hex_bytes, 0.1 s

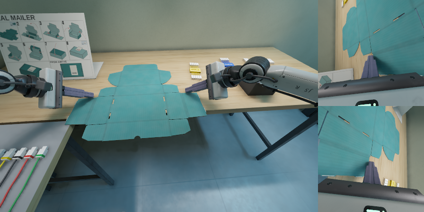R 137 361 453, -52 69 51, -6 -62 78, 0. L -306 361 418, 43 69 59, 6 63 -78, 0. Base. Head 1 46. Camera 1160, 0 72 70, 100 0 0

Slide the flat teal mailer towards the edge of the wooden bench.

80182F7D981282C860AFF8037E47EF7DC8507B2FF7800800800800800
